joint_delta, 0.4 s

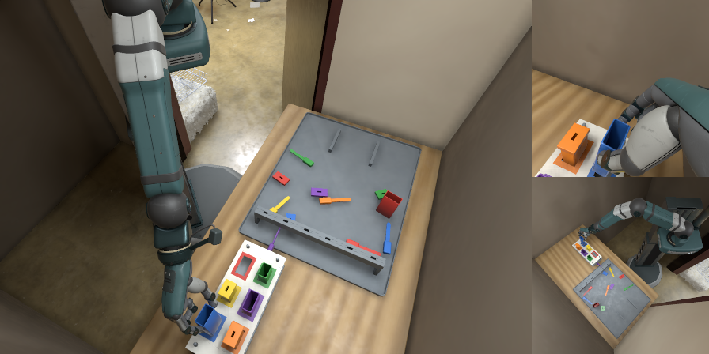R joints 102 65 76 -7 44, -60 -728 149, 35 -36 -86, -72 -70 0, 22, tips 15 21 125, 15 73 125, 6 43 71. Torso joints 780. Base. Camera 6 -902 828, 21 55 -81, 94 -35 0

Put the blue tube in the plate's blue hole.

R501509487511480485t500503500i500497500m500500500 B500500500
